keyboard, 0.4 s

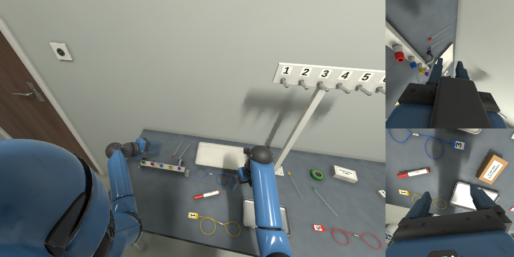R 223 713 375, -5 100 5, 97 3 24, 94. L -180 706 581, 68 51 52, 28 -84 47, 34. Base. Head 28 44. Camera 855, 0 70 71, 100 0 0

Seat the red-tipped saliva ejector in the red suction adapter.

L> d26 f13 w33 k27 q23 l12
